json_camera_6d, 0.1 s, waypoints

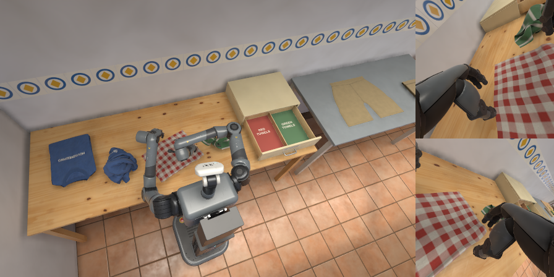R -134 103 1573, -8 49 87, 44 -77 47, 60, tips 17 9 123, 27 85 125, 6 85 125, -16 85 121. L -343 12 1600, -8 48 87, -44 77 -47, 59, tips 17 -9 124, 27 -85 125, 6 -85 124, -16 -85 121. Base. Camera 2379, 8 -49 -87
{"right": {"position": [-0.134, 0.103, 1.573], "rotation": [-0.896, -0.415, 0.156, 0.437, -0.766, 0.472], "gripper": 0.060, "thumb": [0.017, 0.009, 0.123], "index": [0.027, 0.085, 0.125], "middle": [0.006, 0.085, 0.125], "ring": [-0.016, 0.085, 0.121]}, "left": {"position": [-0.343, 0.012, 1.600], "rotation": [0.895, 0.420, -0.150, -0.438, 0.768, -0.468], "gripper": 0.059, "thumb": [0.017, -0.009, 0.124], "index": [0.027, -0.085, 0.125], "middle": [0.006, -0.085, 0.124], "ring": [-0.016, -0.085, 0.121]}, "base": [0.000, 0.000, 0.000]}

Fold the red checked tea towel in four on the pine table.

{"right": {"position": [-0.166, 0.140, 1.593], "rotation": [-0.762, -0.587, 0.272, 0.644, -0.645, 0.412], "gripper": 0.060, "thumb": [0.017, 0.008, 0.123], "index": [0.027, 0.085, 0.125], "middle": [0.006, 0.085, 0.125], "ring": [-0.016, 0.086, 0.121]}, "left": {"position": [-0.323, 0.006, 1.650], "rotation": [0.762, 0.593, -0.260, -0.644, 0.648, -0.408], "gripper": 0.059, "thumb": [0.017, -0.009, 0.124], "index": [0.027, -0.084, 0.125], "middle": [0.006, -0.085, 0.124], "ring": [-0.016, -0.086, 0.121]}, "base": [0.000, 0.000, -0.001]}
